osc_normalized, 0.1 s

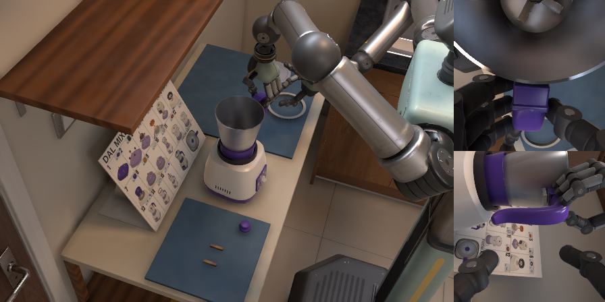R 457 -166 242, 63 78 -1, 0 2 100, 56, tips 0 -38 145, 23 103 129, 0 35 147, -23 99 132. L 512 -62 299, -2 -2 -100, 94 -34 -1, 23, tips 0 21 144, 23 -20 146, 0 -20 146, -23 -19 146. Base. Camera 289 1053 1291, 18 -65 -74, -95 -32 5

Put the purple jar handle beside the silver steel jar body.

[0.000, 0.000, 0.000, 0.000, 0.000, 0.000, 0.12, 0.000, 0.000, 0.000, 0.000, 0.000, 0.000, 0.000, 0.000, 0.000, 0.000, 0.000, 0.000, 0.025, -0.006, 0.001, -0.003, -0.003, 0.060, 0.87, 0.000, 0.000, 0.000, 0.000, 0.000, 0.000, 0.000, 0.000, 0.000, 0.000, 0.000, 0.000, 0.000, 0.000, 0.000]
